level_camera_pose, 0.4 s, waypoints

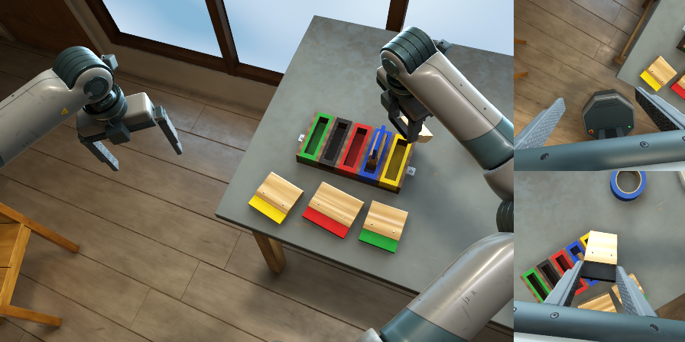R 214 824 512, 14 99 7, 43 0 -90, 59. L -339 727 426, 0 100 0, 98 0 21, 128. Camera 1837, -12 88 45, 99 14 0
R553706378514599507543500410059 L415682356500600500598500521128

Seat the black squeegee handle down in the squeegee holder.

R536698388482598499508501400040
